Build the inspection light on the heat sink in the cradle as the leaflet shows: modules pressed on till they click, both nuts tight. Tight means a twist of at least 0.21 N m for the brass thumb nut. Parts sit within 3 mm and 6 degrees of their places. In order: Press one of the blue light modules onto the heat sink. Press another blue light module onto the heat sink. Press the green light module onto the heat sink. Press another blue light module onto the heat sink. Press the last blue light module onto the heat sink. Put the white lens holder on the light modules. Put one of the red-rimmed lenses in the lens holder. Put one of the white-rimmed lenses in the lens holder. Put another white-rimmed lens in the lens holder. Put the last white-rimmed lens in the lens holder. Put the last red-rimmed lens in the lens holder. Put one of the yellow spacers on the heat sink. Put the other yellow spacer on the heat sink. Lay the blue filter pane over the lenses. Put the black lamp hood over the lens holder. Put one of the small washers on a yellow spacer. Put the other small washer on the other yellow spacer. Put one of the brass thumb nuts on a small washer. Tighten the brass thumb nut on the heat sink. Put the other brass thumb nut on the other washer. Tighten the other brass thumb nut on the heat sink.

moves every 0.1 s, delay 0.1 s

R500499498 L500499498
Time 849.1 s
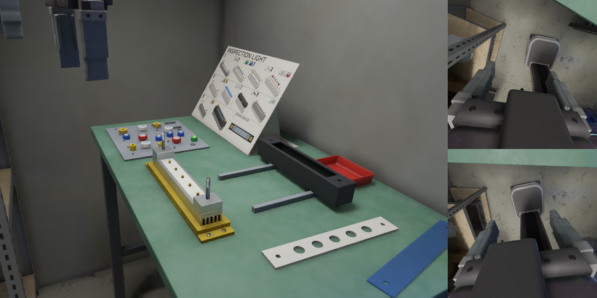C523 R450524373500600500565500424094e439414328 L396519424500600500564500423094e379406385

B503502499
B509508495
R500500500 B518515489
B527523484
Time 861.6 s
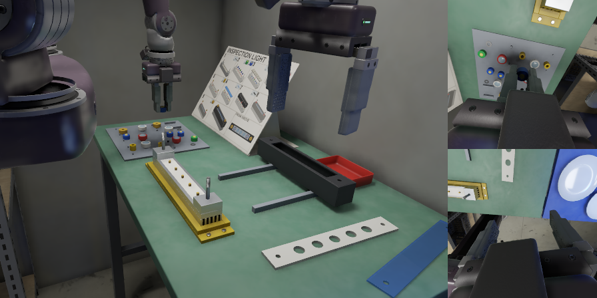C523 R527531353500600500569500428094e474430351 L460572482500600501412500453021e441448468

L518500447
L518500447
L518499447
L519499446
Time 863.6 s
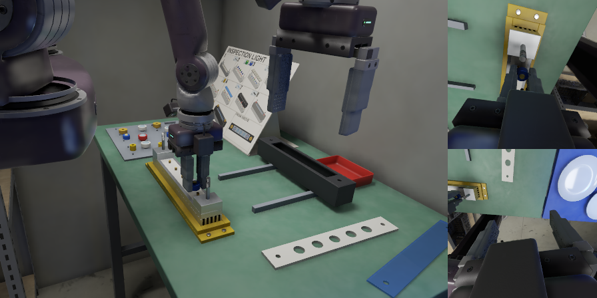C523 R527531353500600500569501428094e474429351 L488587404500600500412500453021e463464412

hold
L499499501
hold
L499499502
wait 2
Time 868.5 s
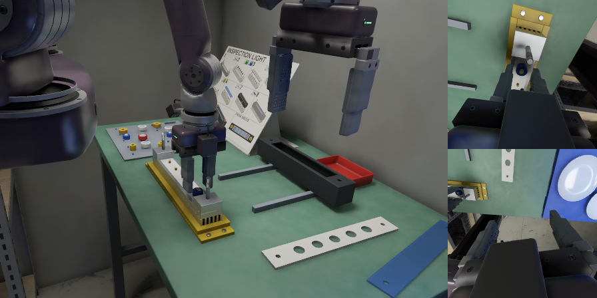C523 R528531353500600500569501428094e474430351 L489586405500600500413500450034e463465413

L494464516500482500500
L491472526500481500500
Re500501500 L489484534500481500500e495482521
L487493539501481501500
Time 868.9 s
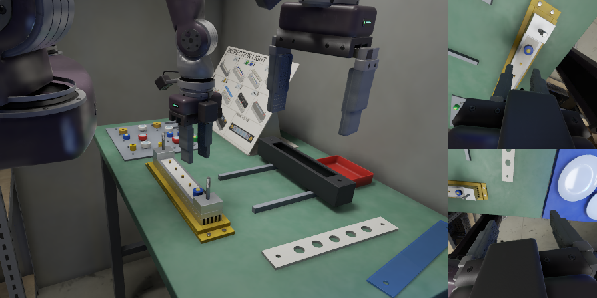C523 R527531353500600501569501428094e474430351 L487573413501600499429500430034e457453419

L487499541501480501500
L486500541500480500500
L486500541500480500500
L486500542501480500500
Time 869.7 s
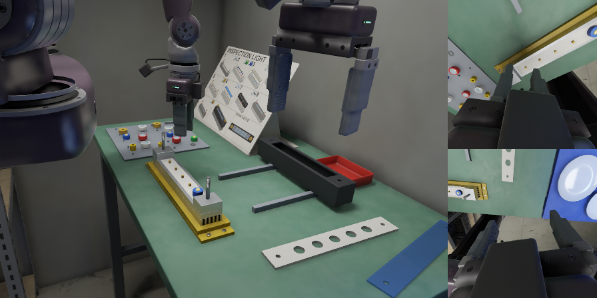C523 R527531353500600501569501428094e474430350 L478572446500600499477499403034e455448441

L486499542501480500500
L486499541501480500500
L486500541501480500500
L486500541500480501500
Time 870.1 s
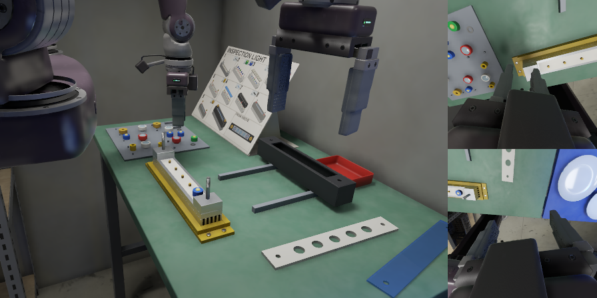C523 R527531353500600501569501428094e474430350 L473572461500600500501500400034e451448453

L486500541500481501500
L487500542501481500500
L486500541501480500500
L487501541501480500500
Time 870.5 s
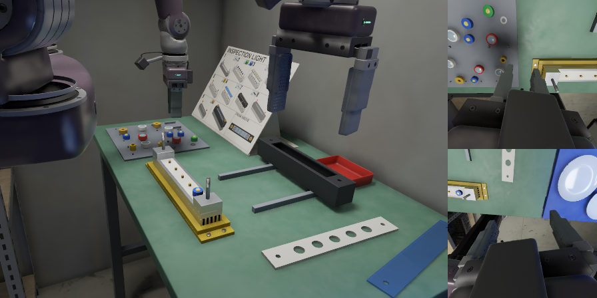C523 R527531353500600501569501428094e474430350 L468572480500600499532499405034e447449464

L487503541501480500500
L487506540501480501500
L487511539501480501500
L488517537501481500500
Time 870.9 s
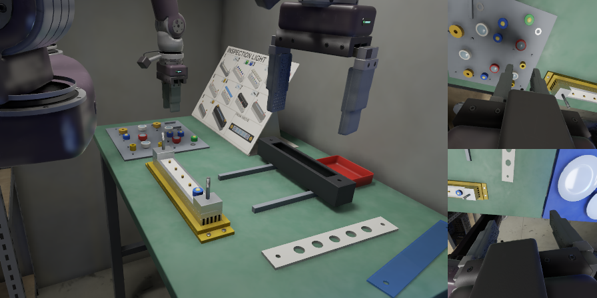C523 R527531353500600501569501428094e474430350 L464574494500600499554499416034e443452474

L489523532501481500500
L491528526501481500500
L494530517501483500500
L496528510501486500500
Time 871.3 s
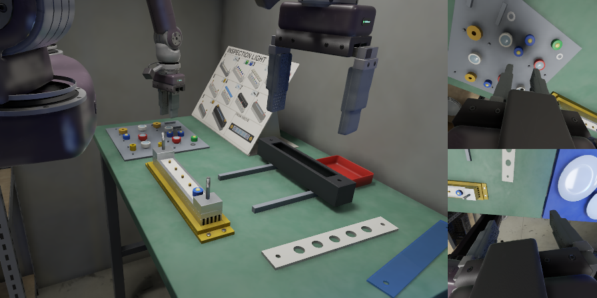C523 R527531353500600500569501428094e474430350 L460583507500600499575500434034e441461485

L498521504501490500500
L499513501501494500500
L499506499
L499502499
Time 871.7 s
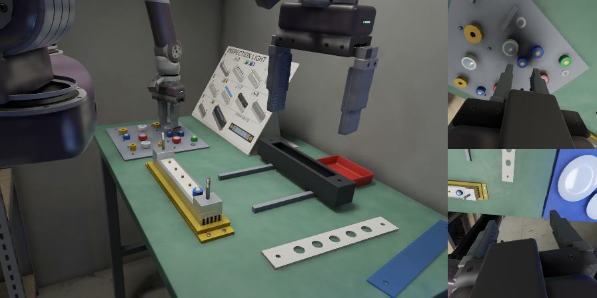C523 R527531353500600500569500428094e474430350 L459593510500600500585500447034e443469489

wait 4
L500499499
hold
hold
hold
L499504500
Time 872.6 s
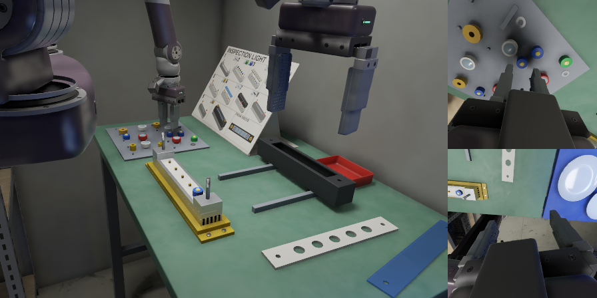C523 R527531353500600500569500428094e474430350 L459593510500600500585500447034e443470489

L498510500500499500500
L498514500
L499515500
L500513500
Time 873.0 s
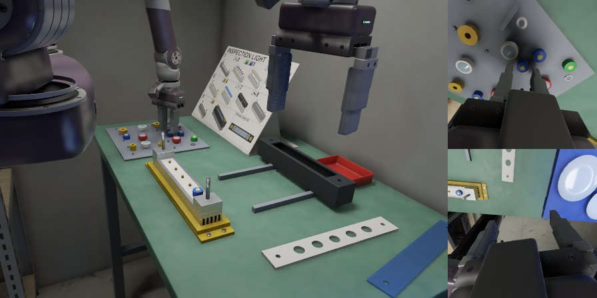C523 R527531353500600500569500428094e474430350 L459598510499600500585500447034e444473490

L500509500
L499504500
hold
hold
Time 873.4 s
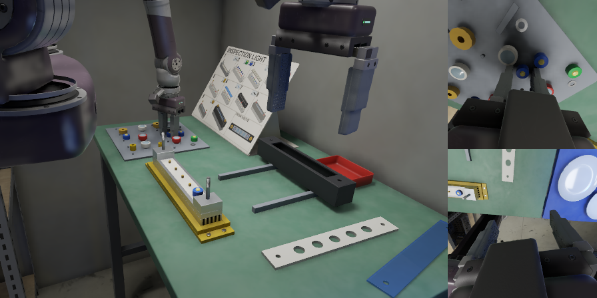C523 R527531353500600500569500428094e474430350 L459601510499600500585500447034e444477491

L499499499500500499466
hold
L500499500500500500500
hold
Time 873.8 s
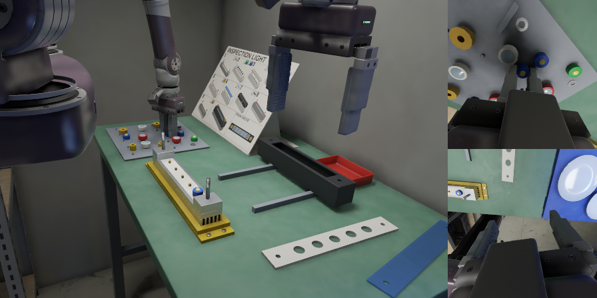C523 R527531353500600500569500428094e474430350 L459601510500600500585500447021e444477491

hold
L499499499
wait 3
L499490499
L499480499500502500500
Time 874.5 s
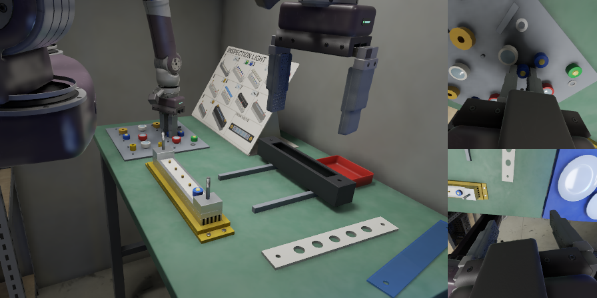C523 R527531353500600500569500428094e474430350 L459601510500600500585500447021e444477491

L500469498500508500500
L500461496500514500500
L501459491500518500500
L502461487499520500500
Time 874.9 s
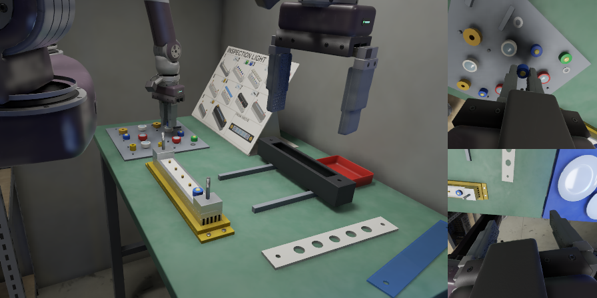C523 R527531353500600500569500428094e474430350 L459590510500600501579500439021e442467488

L504466480499520501500
L506471474499520501500
L508478468500520500500
L509485464499520500500
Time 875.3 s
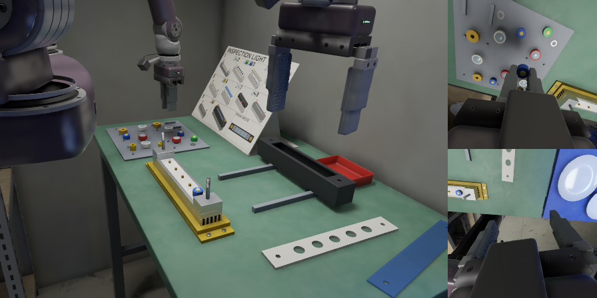C523 R527531353500600500569500428094e474430350 L461575503500600500559500419021e440454479

L509493461499520500500
L510497460499520500500
L510499460499520500500
L510500461500520500500
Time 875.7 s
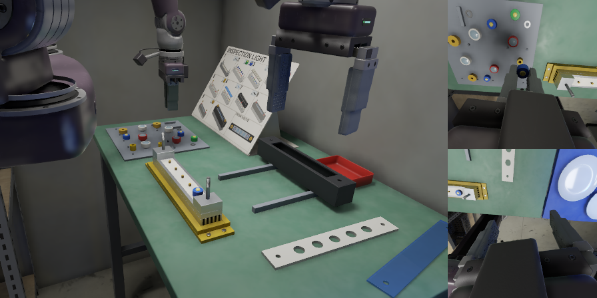C523 R527531353500600500569500428094e474430350 L465571487500600500533500406021e443449469

L510500460500520500500
L510500460499520500500
L510500460499520500500
L510500460499520500500
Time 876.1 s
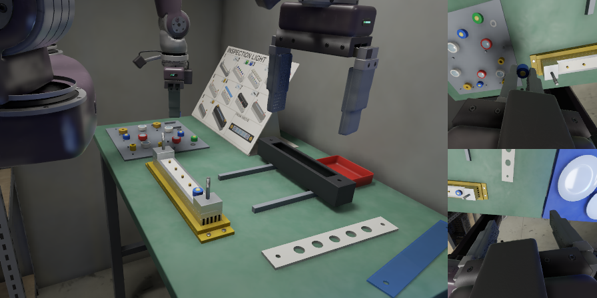C523 R527531353500600500569500428094e474430351 L469571471500600501506501400021e448448459

L510499460499520499500
L510499460499520499500
L509500460499520500500
L509500460499520500500
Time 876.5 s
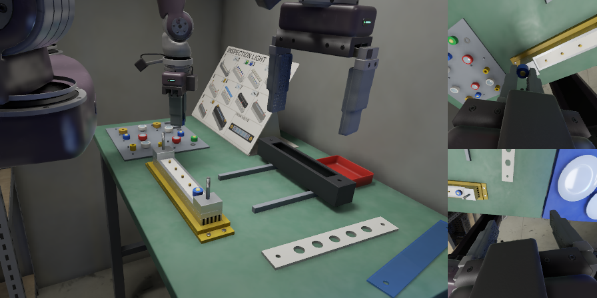C523 R527531353500600500569500428094e474430350 L474571455500600501477501403021e451447448

L510500460499520500500
L510500460499520500500
L510500460499520500500
L509499461499520500500
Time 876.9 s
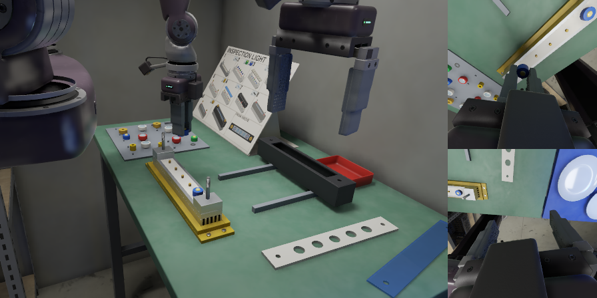C523 R527531353500600500569500428094e474430351 L478571439500600501451501413021e454448437

L510500461499520500500
L510503462499520500500
L508514467499520500500
L506524474499519499500
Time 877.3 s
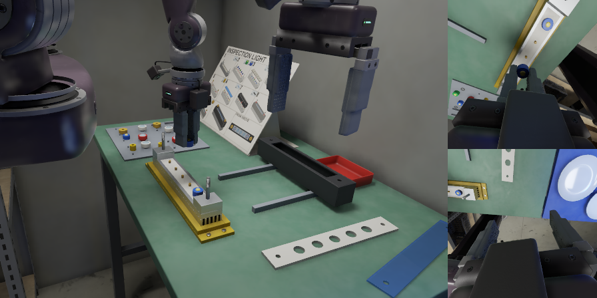C523 R527531353500600500569500428094e474430351 L483572423499600501428500430021e455450426

L503529485499517499500
L500528493499514499500
L499522498499510499500
L499515500500506500500
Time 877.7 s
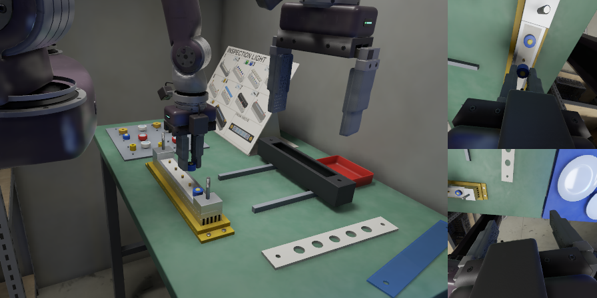C523 R528531353500600500569501428094e474430351 L484583416500600500414500449021e461459420

L498508500500503500500
hold
L499499500
hold
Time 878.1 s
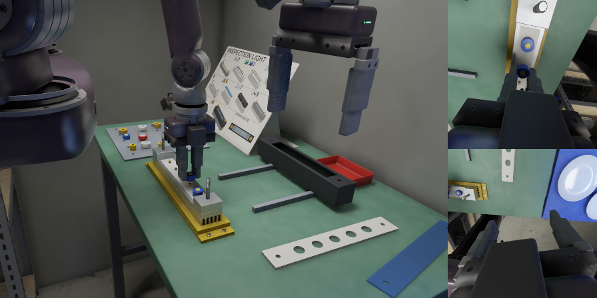C523 R527531353500600500569501428094e474430351 L484587416500600500411500454021e463463420

hold
hold
L498502500
L498505501
Re500501500 L498506501e507505499
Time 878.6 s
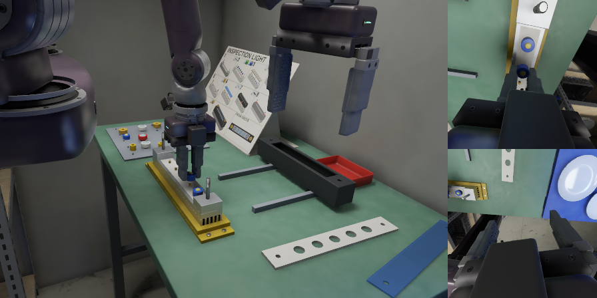C523 R527531353500600500569501428094e474430351 L484587416500600500411500454021e463463420

L499505501
L499504500
L499504500
hold
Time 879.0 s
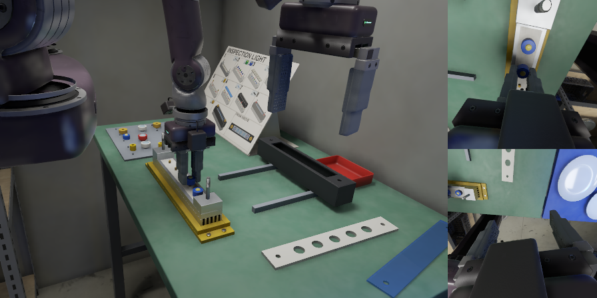C523 R527531353500600500569501428094e474430350 L484590416500600500411500454021e465464419

hold
hold
L499503500
L499505500
L499506500
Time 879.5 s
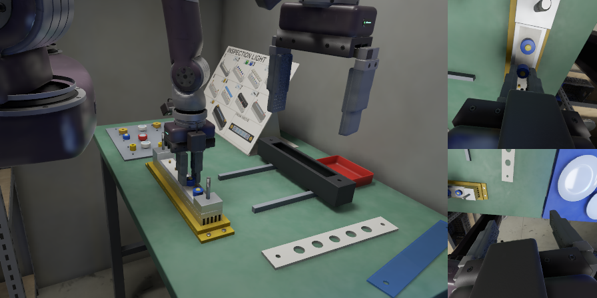C523 R527531353500600500569501428094e474430351 L484590416500600500411500454021e465465419

L499508500
L499509500
L499508500
L499507500
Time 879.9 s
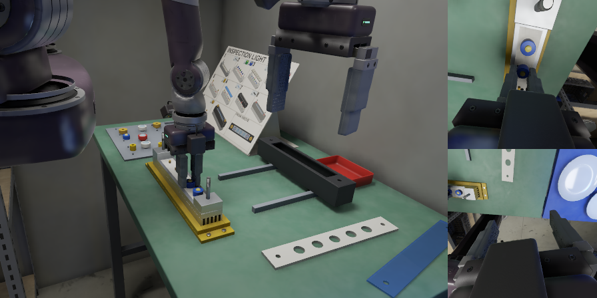C523 R527531353500600500569501428094e474430351 L484592416500600500411500454021e466466419

hold
L499504500
L499501500
L499499500
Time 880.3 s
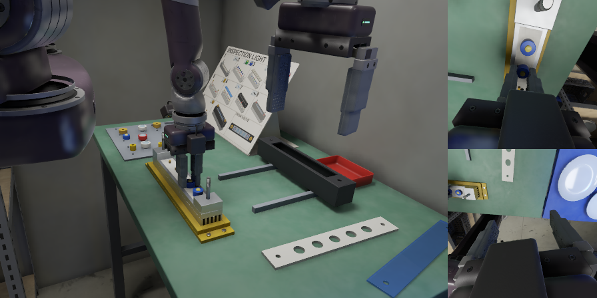C523 R527531353500600500569501428094e474430351 L484592416500600500411500454021e466466419

L499497500
hold
hold
L499497500500500499513
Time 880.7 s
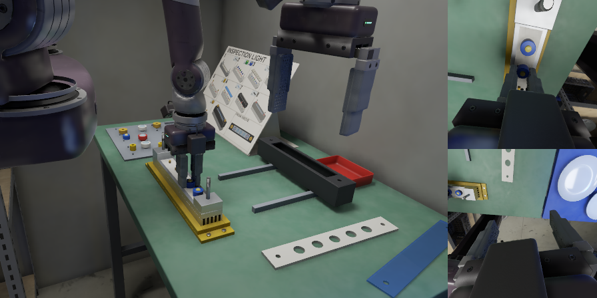C523 R528531353500600500569501428094e474430350 L484592416500600500411500454021e466466419

hold
L499497500500500500500
hold
hold
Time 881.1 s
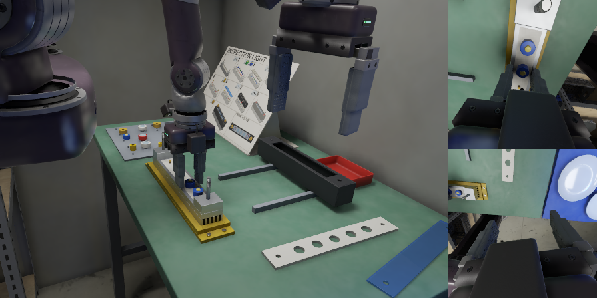C523 R527531353500600500569501428094e474430350 L484591416500600500411500455034e465465419

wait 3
L498500501
hold
L498499501
hold
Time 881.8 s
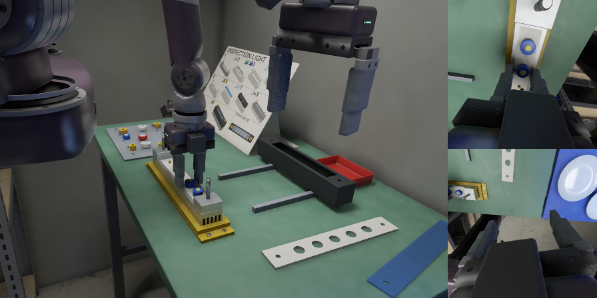C523 R527531353500600500569501428094e474430351 L484591416500600500411500455034e466466419

hold
L499492500
L498483501
L498469504
L498459510
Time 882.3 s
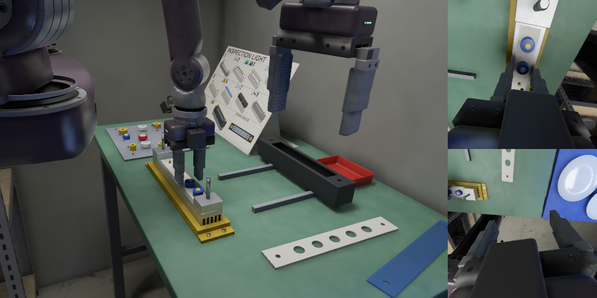C523 R528531353500600500569501428094e474430351 L484588416500600500411500454034e464463420

L497462523
L496473537
L496486548
L497495554
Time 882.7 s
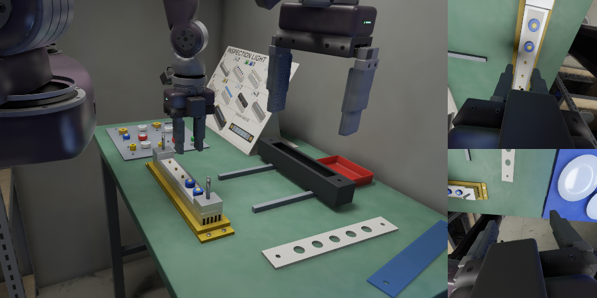C523 R527531353500600501569501428094e474430351 L484575422500600500411500454034e457451427

L496499556501499500500
L495500557501499500500
L495500556
L495499556
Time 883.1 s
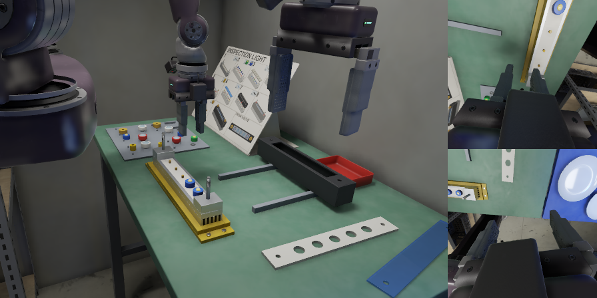C523 R528531353500600501569501428094e474430350 L483572447500600499411500454034e456449443

L495499556
L496500556
L496501557
L496502557501499500500
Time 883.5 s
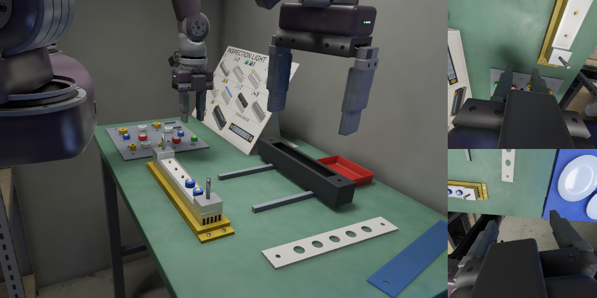C523 R527531353500600501569501428094e474430350 L481572469500600499411500454034e453451457

L496507556
L496513553
L496523548
L496531540
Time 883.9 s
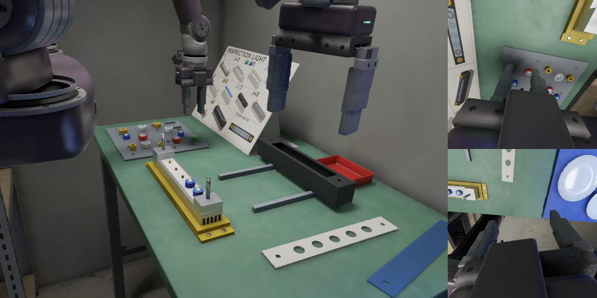C523 R527531353500600501569501428094e473430350 L480575492500600499412499453034e451457471

L497535527
L499532515
L499524506
L499515502
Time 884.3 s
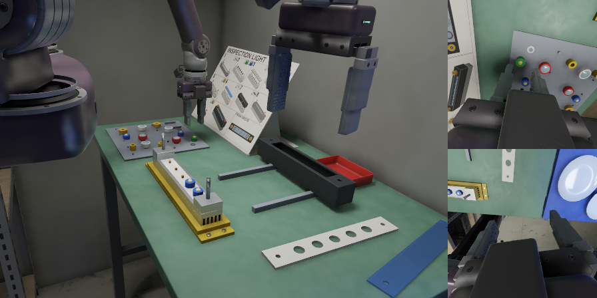C523 R527531353500600500569500428094e473430350 L480589504500600499412499453034e453470480

L499507500
hold
hold
hold
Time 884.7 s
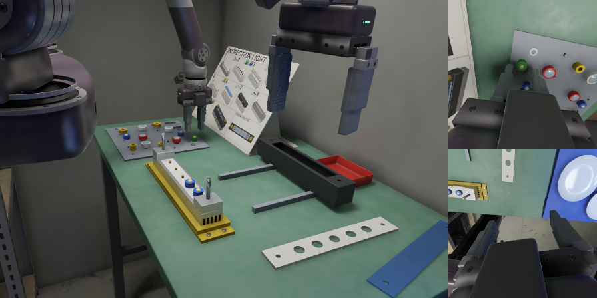C523 R527531353500600500569500428094e473430350 L480593505500600500412500453034e454474481

hold
hold
hold
L500499499
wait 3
L499505500
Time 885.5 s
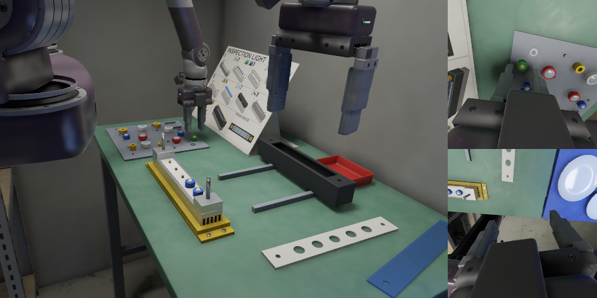C523 R527531353500600500569500428094e473430350 L480593504500600500412500453034e454474481

L499511500
L499515500
L499515500
L499513500
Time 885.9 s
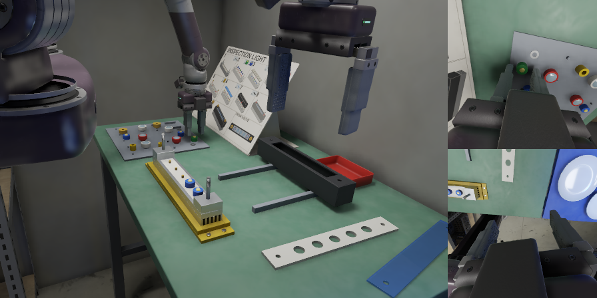C523 R527531353500600500569500428094e473430350 L480596504500600500412500453034e455477482

L499509500
hold
hold
L500499500
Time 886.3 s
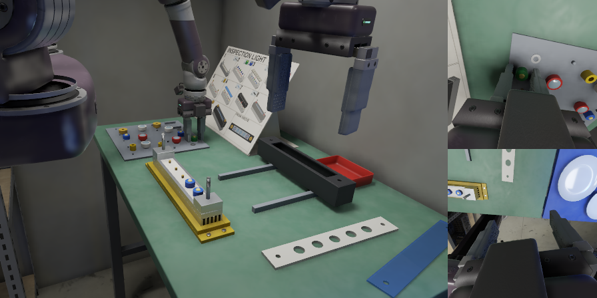C523 R527531353500600500569500428094e473430350 L480601505500600500412500453034e456481483

L500499500500500500466
hold
hold
hold
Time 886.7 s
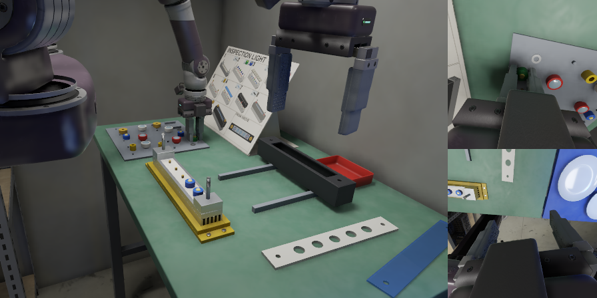C523 R527531353500600500569500428094e473430350 L480601505500600500412500453021e456481483

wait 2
L499492499
L499482499
L499467498
L499456495
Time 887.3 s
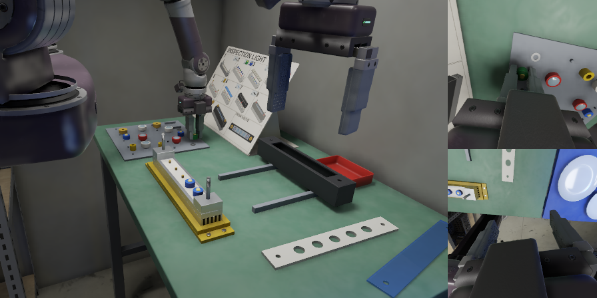C523 R527531353500600500569500428094e473430350 L480598505500600500412500453021e455478482

L499451487
L498452477
L499460465
L500472456
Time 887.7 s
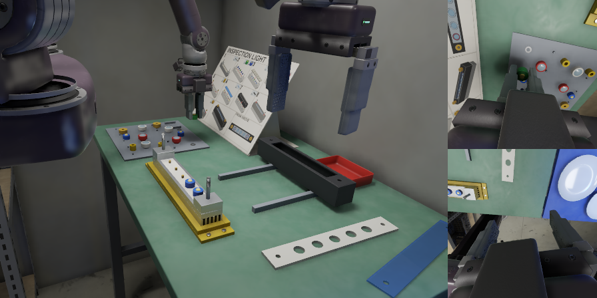C523 R527531353500600500569500428094e473430350 L480579500500600501412501453021e451462476

L500485449
L499494445
L499498444499501500500
L499499444
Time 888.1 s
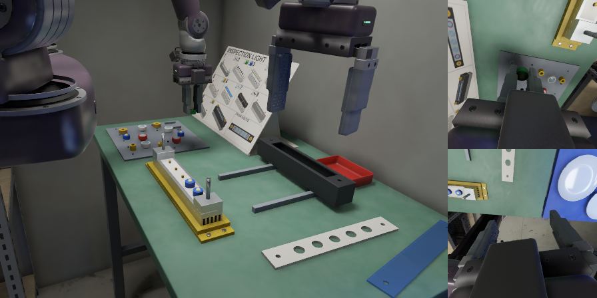C523 R527531353500600500569500428094e474430350 L480572480500600501412500453021e451452463

L500500444
L499500443
L499500443
L499500444
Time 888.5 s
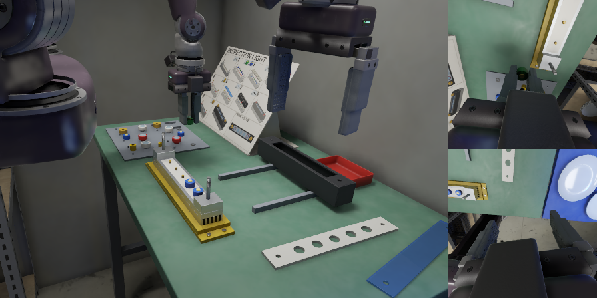C523 R527531353500600500569500428094e474430351 L480571457500600501411501454021e453449449

L500500444
L500502445
L499511452
L499522462499501500500
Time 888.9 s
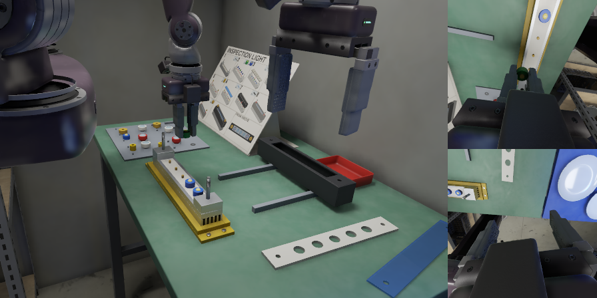C523 R527531353500600500569500428094e474430351 L480572434500600501411501454021e454449433

L499530477
L499532490
L500525497
L499515499
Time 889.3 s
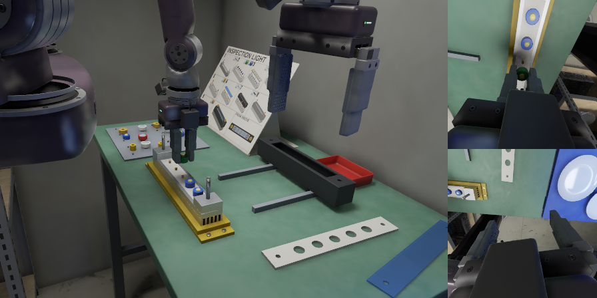C523 R528531353500600500569501428094e474430351 L480583424499600501411500454021e460458426

L498506500
hold
hold
hold
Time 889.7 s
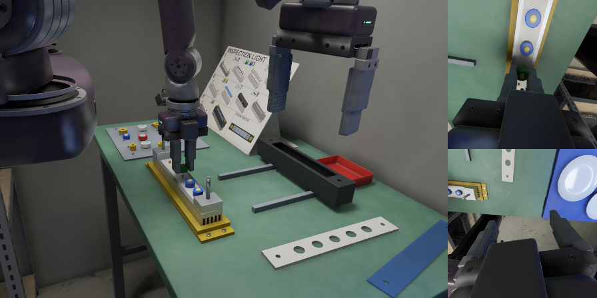C523 R527531353500600500569501428094e474430350 L480587423500600500411500454021e462461425

hold
hold
hold
L499500501
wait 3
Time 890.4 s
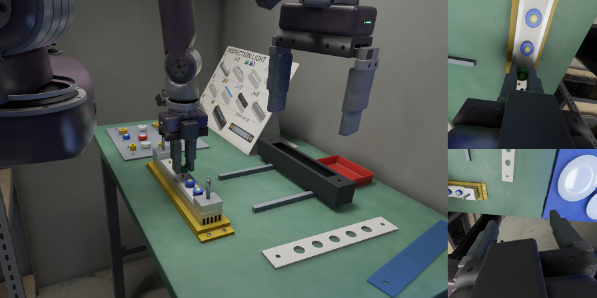C523 R527531353500600500569501428094e474430350 L480587424500600500411500454021e463461425

Re500501500 L498502500e506502500
L498506500
L498508501
L499507501
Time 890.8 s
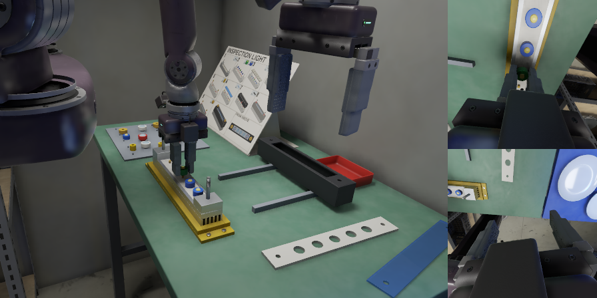C523 R527531353500600500569501428094e473430350 L480589423500600500411500454021e464462425

hold
hold
hold
L499503500
